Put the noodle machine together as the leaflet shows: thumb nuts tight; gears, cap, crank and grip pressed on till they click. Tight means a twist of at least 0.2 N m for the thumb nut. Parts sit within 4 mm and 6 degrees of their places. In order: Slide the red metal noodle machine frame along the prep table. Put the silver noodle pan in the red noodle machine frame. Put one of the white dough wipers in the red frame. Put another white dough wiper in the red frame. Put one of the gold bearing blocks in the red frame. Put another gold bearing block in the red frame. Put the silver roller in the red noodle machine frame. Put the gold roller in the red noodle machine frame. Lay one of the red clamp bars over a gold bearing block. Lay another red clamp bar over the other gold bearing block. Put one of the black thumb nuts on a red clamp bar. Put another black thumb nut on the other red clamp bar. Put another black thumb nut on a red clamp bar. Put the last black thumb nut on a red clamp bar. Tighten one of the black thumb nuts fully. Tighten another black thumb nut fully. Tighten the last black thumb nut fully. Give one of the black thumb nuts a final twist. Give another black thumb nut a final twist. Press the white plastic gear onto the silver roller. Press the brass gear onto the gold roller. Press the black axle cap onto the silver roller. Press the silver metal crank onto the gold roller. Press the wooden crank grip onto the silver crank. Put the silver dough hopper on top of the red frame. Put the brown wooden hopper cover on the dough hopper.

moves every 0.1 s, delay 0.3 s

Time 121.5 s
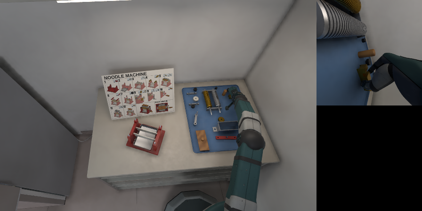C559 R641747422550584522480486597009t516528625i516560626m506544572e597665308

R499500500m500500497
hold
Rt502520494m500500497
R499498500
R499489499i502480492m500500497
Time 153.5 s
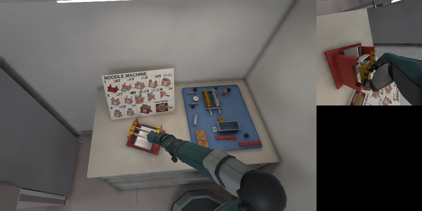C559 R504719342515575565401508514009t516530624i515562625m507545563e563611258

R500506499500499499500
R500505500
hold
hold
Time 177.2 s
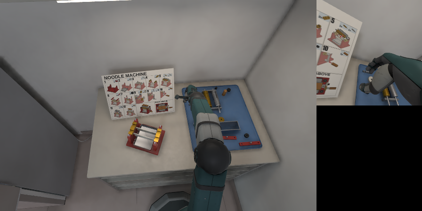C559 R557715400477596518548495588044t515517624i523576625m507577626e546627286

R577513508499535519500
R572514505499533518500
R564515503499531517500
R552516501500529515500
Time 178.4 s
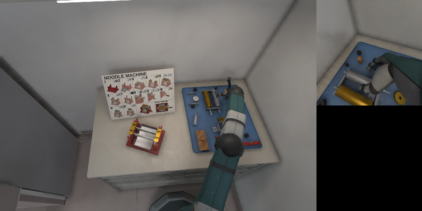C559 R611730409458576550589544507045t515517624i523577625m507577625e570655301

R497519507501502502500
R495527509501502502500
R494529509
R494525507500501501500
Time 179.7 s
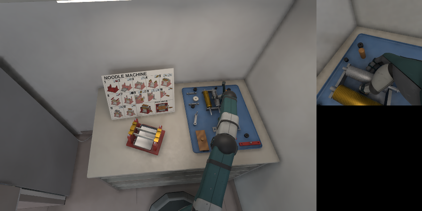C559 R608744414458574552588547505041t515519624i523575625m507574625e570666305

Rt500499500i500496500
Rt500501500i501500500m500499500
Rt501517496i499493499m499493497
Rt503533489i498486496m499486494
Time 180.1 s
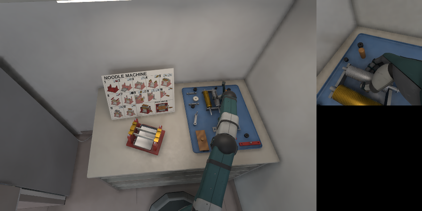C559 R608745414458574552588547505033t515521625i524570625m507569626e570666305

Rt505542482i497480493m499480491
Rt505540483
Rt505540482i498479493m499479491
hold
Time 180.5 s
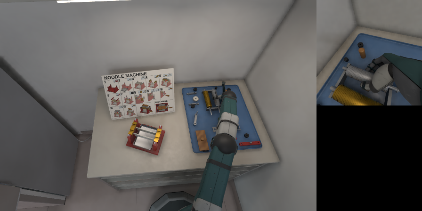C559 R608745414458574552588547505028t515525624i523569625m506568625e570666305

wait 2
R500489499
R498479498500499499500
R492467494501497498500
R482462489502495497500
R468460486503493497500
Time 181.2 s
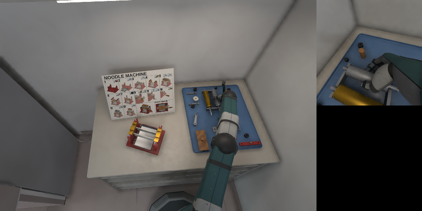C559 R607740413458575551589546506028t515526624i524569625m505569625e570663304

R456462484502490496500
R445466483502487495500
R439469481503486495500
R435474480503486495500
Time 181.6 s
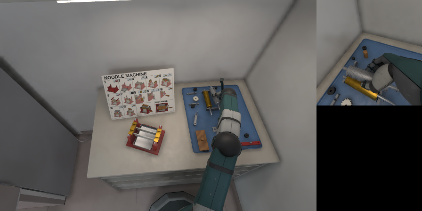C559 R596726408456575550589542516028t515526624i524569625m505569625e563644297

R434478479503485495500
R433482477503484495500
R433483475503484495500
R433485472504484495500
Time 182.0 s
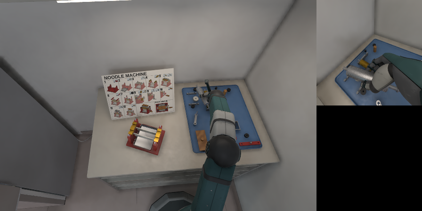C559 R570716400452576544587534536028t515526624i524569625m505569625e551628287

R433488470504484495500
R434490468504483495500
R435491465504483495500
R437493462505482495500
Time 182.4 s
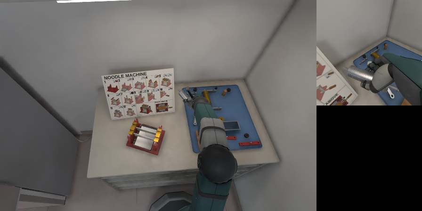C559 R544710388449577538579525556028t515526624i524569625m505569625e542618275

R438496460506482495500
R440499459506481495500
R442501458506481495500
R447504461506482495500
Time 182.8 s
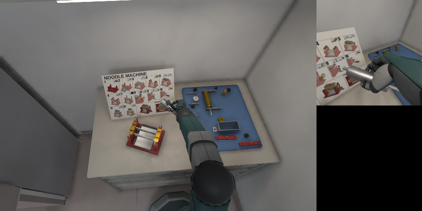C559 R519708372447579531564514576028t515526624i524569625m505568625e535611262

R453508466507483496500
R461513475506486496500
R468517484506488497500t504539483
R479518494504492498500
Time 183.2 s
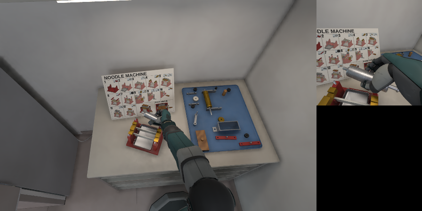C559 R497711355446581524541500591028t515526624i524569625m505568625e532608254

R488516500502496499500
R495508502
hold
hold
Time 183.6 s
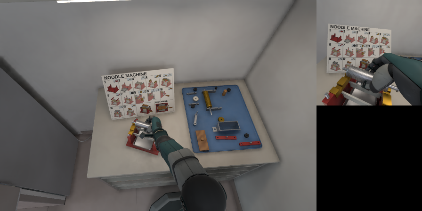C559 R490717352446581523532494594028t514526624i524569625m505569625e528610258

hold
R500501500501500501500
R500503499501501502500
R500505499
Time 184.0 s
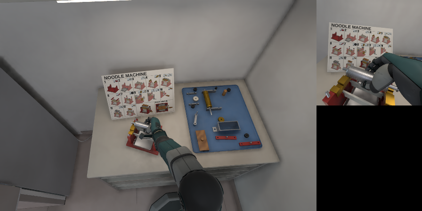C559 R489718352446581523532494595028t514526624i524569625m505569625e528611259

R500505500
hold
hold
R503499498501500500500
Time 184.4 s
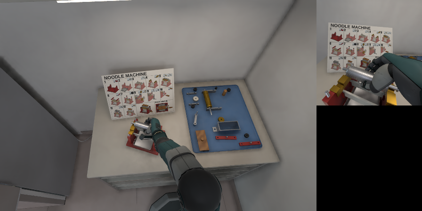C559 R489720352445580524533494594028t514526624i524569625m505569625e527611261

R504499498
R503499499501500499500
hold
R501502499500500500500
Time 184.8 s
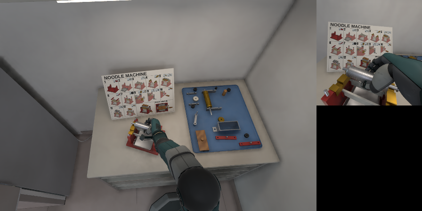C559 R490720352445580525533493594028t514526624i524569625m505569625e527611261

R500505499
R500507500
R500507500
R500506500
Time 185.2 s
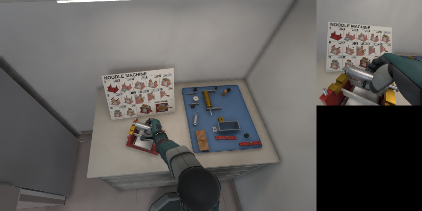C559 R490722352445580525533493594028t514526624i524569625m505569625e527612262

R500506500
R500505500
R500503500
R500501499
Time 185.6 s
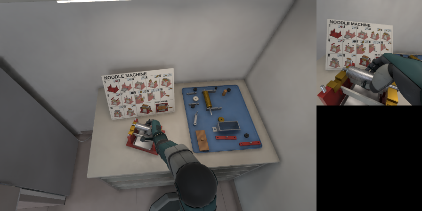C559 R490725352445580525533493594028t514526624i524569625m505569625e526613265

Rt506539483i497478493
hold
hold
R500502500t503521494i499488497m500489496
Rt499500500i501500500m500499500
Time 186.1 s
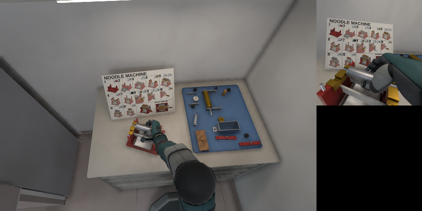C559 R490726352445580525533493594028t514526624i523569625m505569625e526614266

Rt500498500i501502500m500502500
Rt500496500i500504500m500504500
Rt500491500i500509500m500509500
R500500500t501491500i500509500
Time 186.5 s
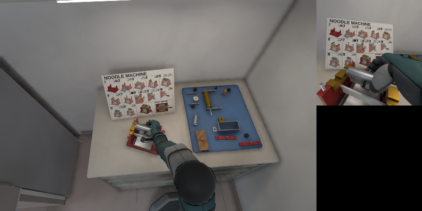C559 R490726352445580525533493594031t514524624i523570626m505569626e526614266

Rt501495500i500503500m501503500
Rt501500500i500498500
R501497499i500497500
R504493498
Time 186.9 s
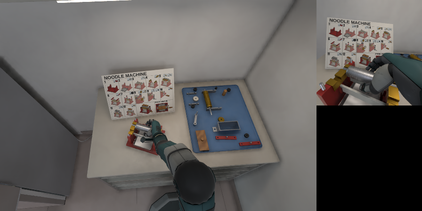C559 R490726352445580525533493594048t515516624i524579626m505578626e526614266

R508488496500501499500t500501500
R511485495
R509486496500501499500
R505493498500500499500
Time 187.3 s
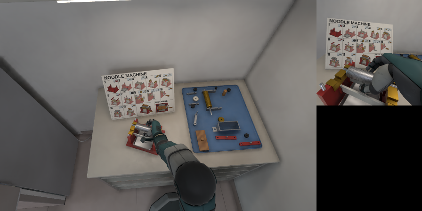C559 R491724351446580525533493594045t515517624i524576626m506577626e527612263

hold
hold
hold
R504493506497503501500t500501500
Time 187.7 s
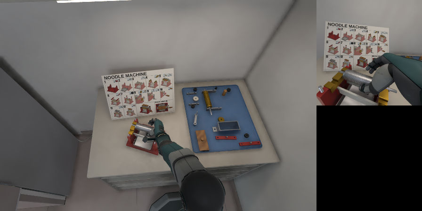C559 R494720350447581526534492594044t515517624i524576626m506577626e529610259

R510487513494506502500
R519485523493509503500
R528488531492512504500
R537491540491515504500
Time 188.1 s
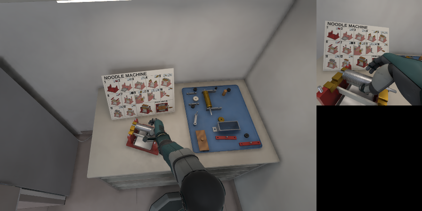C559 R495718352447581525536495593044t515517624i524576626m506577626e530610258

R546493545490517505500
R554495546491518505500
R560496546491519505500
R565498543491519505500
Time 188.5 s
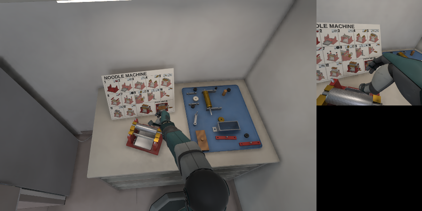C559 R509713368447581525555511583044t515518624i524576626m506577626e533612264

R567500540492519505500
R569503537493518505500
R571504534493518505500
R572506530493518505500
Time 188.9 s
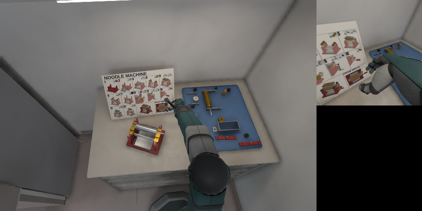C559 R530712384447580528571524566044t515518624i524576626m506577626e539618276

R573507526493518505500
R573509522494517505500
R571511520494517505500
R566514516494516505500
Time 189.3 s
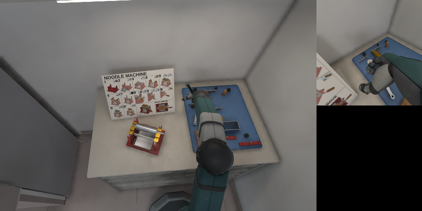C559 R562714399449580533584538539044t515518624i524576626m506576626e549629288

R558516512495515505500
R546519509495512504500
R534521507496510504500
R518521506497506503500
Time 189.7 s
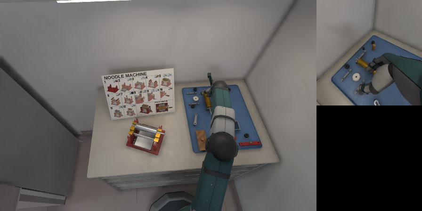C559 R588720407451579537587547515044t515518624i524576626m506577626e561645298

R506518504499503501500
R501511502
R500504501500500500500
hold
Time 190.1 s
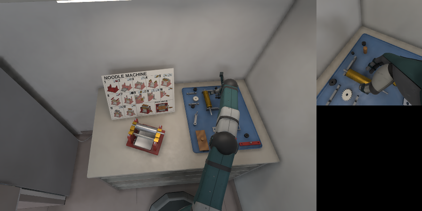C559 R597727409451579537586551505044t515518624i524576626m506577626e566657304

hold
R497510502
R495520505
R493528508
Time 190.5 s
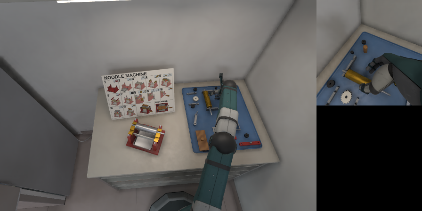C559 R597729410451579537586551504044t515518624i524576626m506576626e566658304

R492528508501499500500
R493525506
R494518504
R497509502
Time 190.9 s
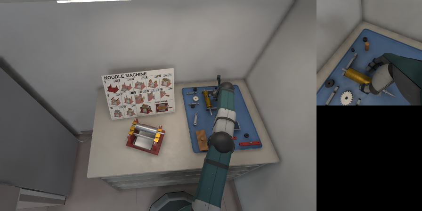C559 R595738412451579537586551505044t515518624i524576626m506577626e565665307

hold
hold
R500501500t500505500i500494500m500495500
hold
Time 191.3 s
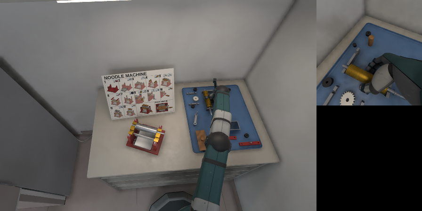C559 R593744413451578538586551506043t515518624i524576626m506576625e565668308

R500500500i500494500m500495500
Rt500501500i500494500m500495500
Rt500499500i500494500m500495500
Rt500501500i500499500m500499500
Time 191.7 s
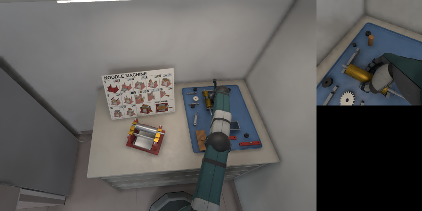C559 R593744413451578538586551506034t515521624i524571626m506571625e565668308

Rt501517496i499493497m500494497
Rt503533489i498486495m499487494
Rt504542483i497479493m499481492
Rt504540483m499481492
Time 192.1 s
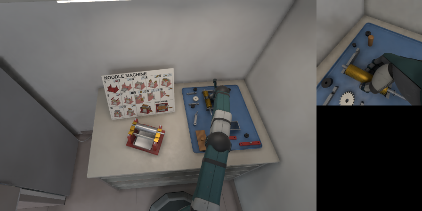C559 R593744413451578538586551506031t515523624i524568625m507569625e565668308

Ri498478493m499480492
Rt505539483
Rm499480491
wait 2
R500489500
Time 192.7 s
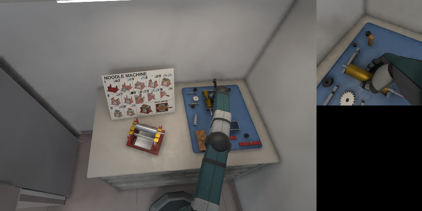C559 R593744413451578538586551506029t515524624i525568625m506568625e565668308

R501479498500501500500
R506469490500502500500
R513466479500503500500
R521467465500505500500
R526471453500506500500
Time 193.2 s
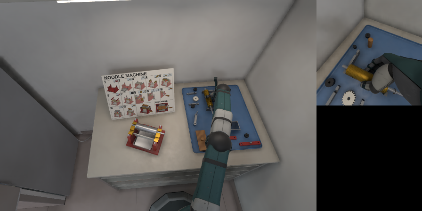C559 R595736411451578539586552504029t515525624i525568625m506569625e565663306

R528477444500507500500
R528482441499508500500
R524487444499508500500
R520490450499507500500
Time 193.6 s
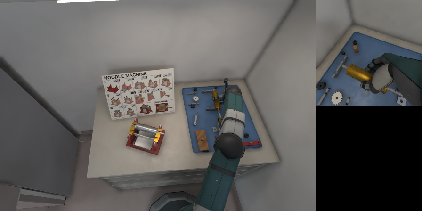C559 R604726395455578543586551498029t515525624i525568625m506569625e567642294

R515493459499505500500
R511495467499504500500
R507497481
R503499492
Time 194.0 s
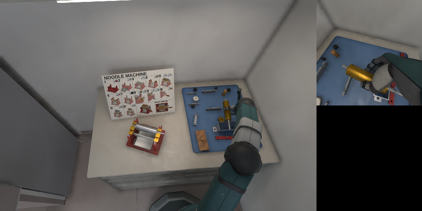C559 R613722374459578547585551489029t515525624i525568625m506569625e567629281

hold
hold
R501498499
R500494499i496477492e500495500
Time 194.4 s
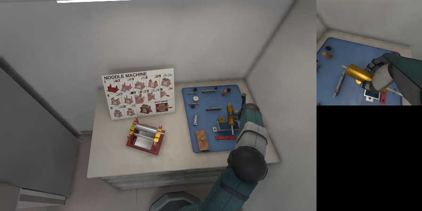C559 R614722369460578547585551487029t515525624i525568625m506569625e567627278

R500486500e500488500
R500478500e499481499
R500473500e499478498
R500473500e499477498
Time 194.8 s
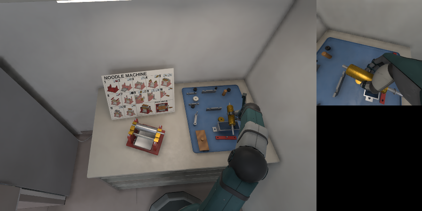C559 R614719369460578547585551487029t515525624i523568625m506569625e567624278

R500476500e499478499
R500479499e500479500
R500478499e500479500
R500478500e500478500
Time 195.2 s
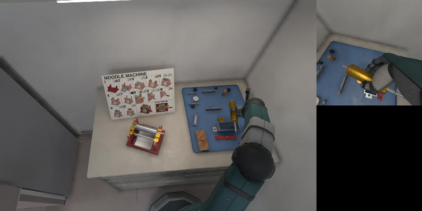C559 R614709369460578547585551487029t515525624i523568625m506569625e567615278

R500479500e500478501
R500486500e501482502
hold
R499498499
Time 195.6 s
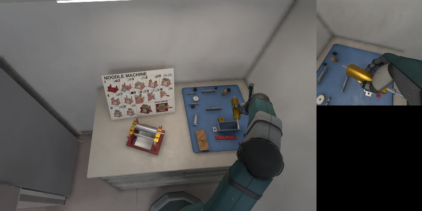C559 R615700369460578547585551487029t515525624i523568625m506569625e567606278

hold
hold
hold
hold
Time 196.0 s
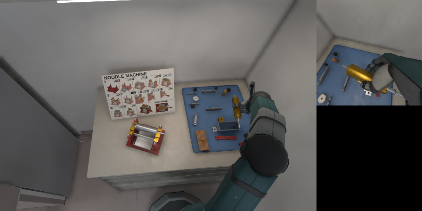C559 R614699369460578547585551487029t515525624i523568625m506569625e567604278

B500500505
B500500515
R499499500 B500500526
B500500536
R499498500 B500500544
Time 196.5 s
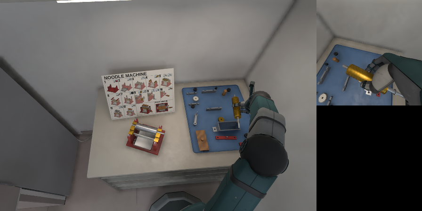C559 R610699371459578546585551489029t515525624i523568625m506569625e566604279

R499498500 B500500553
B500500560
B500500567
R499498499 B500500572
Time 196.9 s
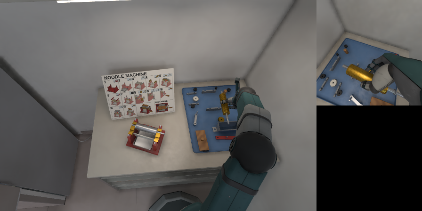C559 R593699377454578541586551499029t515525624i523568625m506569625e559604281

B500500577
B500500581
R500499500 B500500583
B500500585
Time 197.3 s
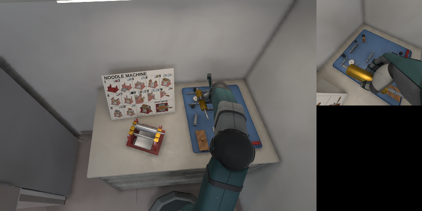C559 R554699384445578529584551519029t515525624i523568625m506569625e545604282

B500500585
B500500584
R500498499 B500500581
B500500578
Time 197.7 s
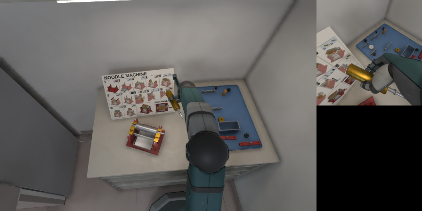C559 R518699382440578517578552536029t515525624i523568625m506569625e530604280

B500500573
B500500567
B500500560
B500500553
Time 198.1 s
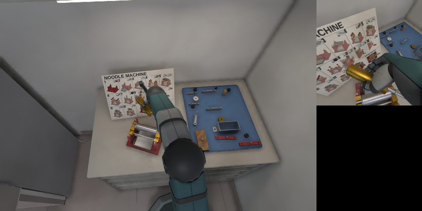C559 R481699371438578503567551553029t515525624i523568625m506569625e516604275

R501498500 B500500545
B500500536
B500500527
R501499500 B500500517
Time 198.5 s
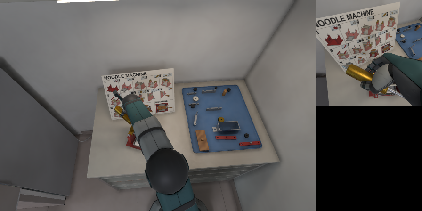C559 R458699359438578493558551563029t515525624i523568625m506569625e507604270

B501500507
R501499500 B509500501
B523500499
B539500499
